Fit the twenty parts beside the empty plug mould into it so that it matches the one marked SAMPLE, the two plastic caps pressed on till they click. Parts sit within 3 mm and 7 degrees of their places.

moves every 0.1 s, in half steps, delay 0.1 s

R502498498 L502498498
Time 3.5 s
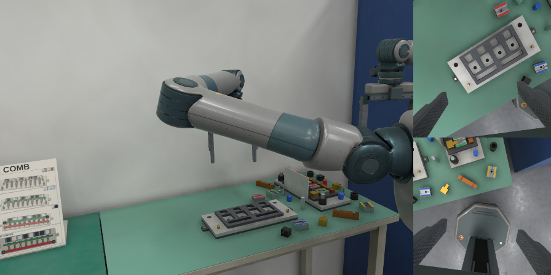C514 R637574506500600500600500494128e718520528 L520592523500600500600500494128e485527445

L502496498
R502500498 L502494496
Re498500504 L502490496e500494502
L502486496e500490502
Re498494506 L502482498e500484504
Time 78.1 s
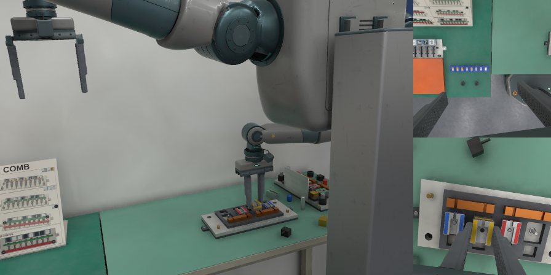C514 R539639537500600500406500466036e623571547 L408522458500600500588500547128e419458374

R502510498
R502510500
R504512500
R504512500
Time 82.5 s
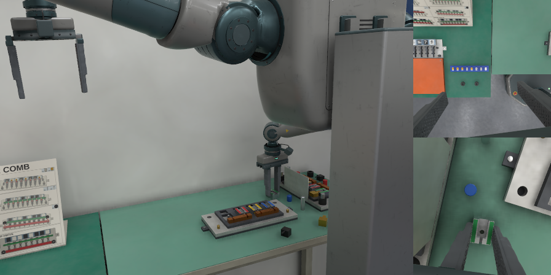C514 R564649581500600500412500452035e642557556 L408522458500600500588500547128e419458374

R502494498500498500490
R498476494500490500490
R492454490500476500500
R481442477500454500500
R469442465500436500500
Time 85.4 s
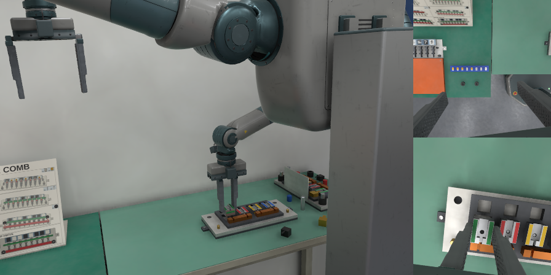C514 R514638528499600501594500534036e587544564 L408522458500600500588500547128e419457374

hold
hold
R500500498
R500504496
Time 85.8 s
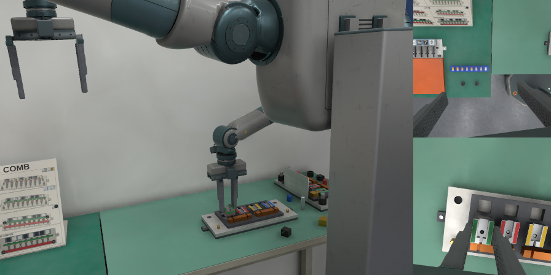C514 R514638528499600501594500534036e586544564 L408522458500600500588500547128e419458374

R502508496
R502510498
R502510498
R502510498
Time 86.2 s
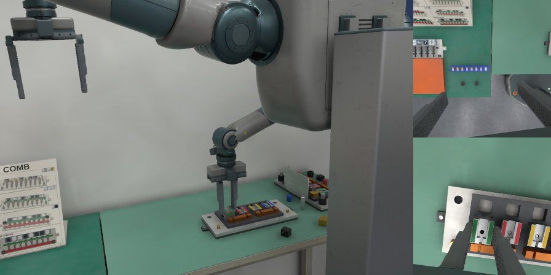C514 R514640528499600500594500534036e586545563 L408522458500600500588500547128e419457374

R502510500500500500500
R502510500
R502512500
R502514498
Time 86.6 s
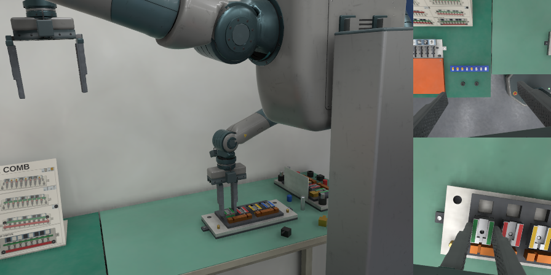C514 R514642528500600500594500534036e586546563 L408521458500600500588500547128e419457374

hold
R502500498
hold
hold
hold
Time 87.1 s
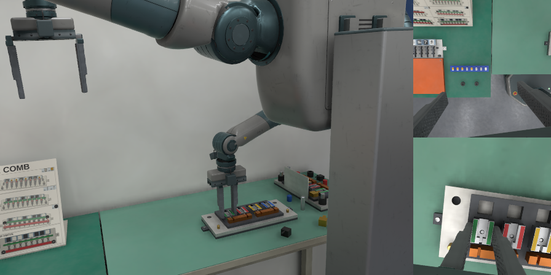C514 R514644528500600501594500534036e586547562 L408522458500600500588500547128e419458374

R502500498500500500510
R502500498500500500506
hold
hold
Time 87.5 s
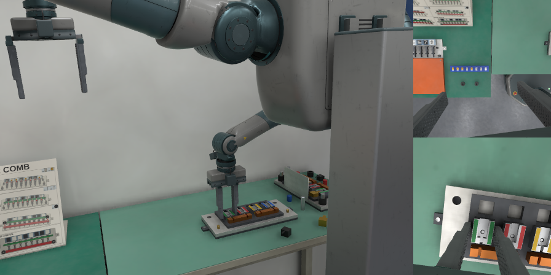C514 R513644528500600501594500534042e586547562 L408522458500600500588500547128e419458374

R504492500
R504472500
R512452496500506500500
R535442483500524500500
R563446468498544500500
